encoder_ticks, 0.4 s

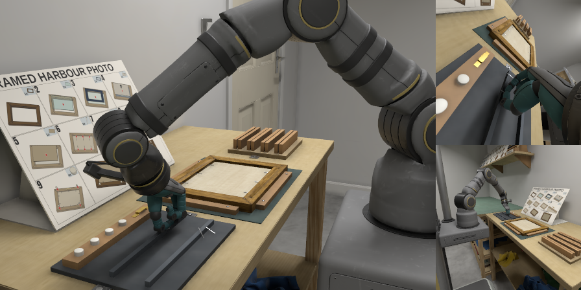R joints -33 42 1 88 -27 80 146, 434 153 14, 0 0 -100, -17 -98 0, 0, tips 15 33 90, 16 44 91, 6 37 58. Torso joints 539. Base. Camera 88 725 352, 39 -88 -27, -91 -40 0
1671,2521,2064,3048,1742,2956,3714,0,15,33,90,16,44,91,6,37,58,539,0,0,2048

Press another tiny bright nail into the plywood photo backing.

1671,2513,2064,3048,1742,2963,3710,0,15,37,88,17,41,90,6,37,55,539,0,0,2048
